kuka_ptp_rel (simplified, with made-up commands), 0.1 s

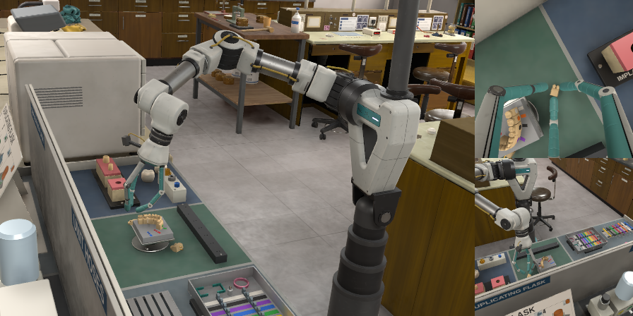R joints 112 28 -120 78 -85 60 11, 706 -115 56, 33 -1 -94, -75 -61 -26, 22, tips 0 -18 199, 15 9 199, -14 8 199. Torso joints 313. Base. Camera 926 1221 784, -33 -86 -39, -94 33 8

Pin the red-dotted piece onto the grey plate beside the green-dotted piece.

PTP_REL {A1 -1.63, A2 -1.55, A3 0.67, A4 -4.75, A5 2.73, A6 3.26, A7 -6.49}
GRIP(29.5)
